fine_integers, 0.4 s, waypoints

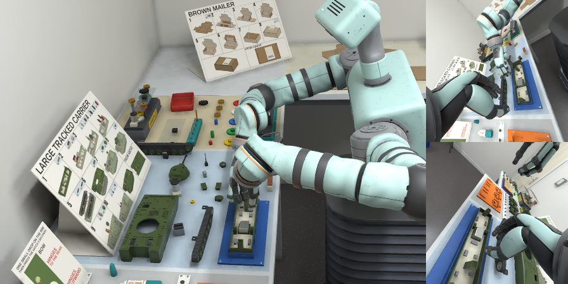R 427 188 96, 2 1 -100, 33 94 2, 24, tips 13 22 104, 18 57 105, 3 59 105. L 394 349 204, 0 0 -100, -53 85 0, 26, tips 13 -20 104, 18 -59 105, 4 -58 105. Base. Camera 273 1260 919, 17 -84 -52, -99 -14 -9
42662,18787,9642,5198,30752,223,2403,1279,2167,10410,1753,5734,10473,318,5927,10476,39365,34889,20377,-8601,30208,-42,2600,1290,-1999,10412,1764,-5877,10538,351,-5841,10540,0,0,0

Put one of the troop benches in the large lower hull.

43968,13438,9646,12067,28844,84,2680,1285,1956,10471,1753,5909,10502,316,5877,10455,39364,34942,20370,-8602,30203,-22,2627,1270,-1998,10458,1775,-5920,10557,354,-5861,10547,-1,0,3
